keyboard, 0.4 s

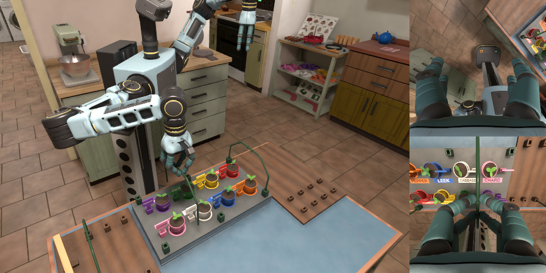R -75 511 575, 1 100 0, -84 0 -55, 1, tips 19 -8 130, 19 9 131, -19 8 131, -19 -9 130. L 181 288 1138, 0 100 0, -28 0 -96, 112, tips 19 66 131, 19 -66 131, -19 -66 131, -19 66 131. Base. Camera 753, 0 57 82, 100 -1 0

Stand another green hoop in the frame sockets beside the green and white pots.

R> d51 f12 w39 x1
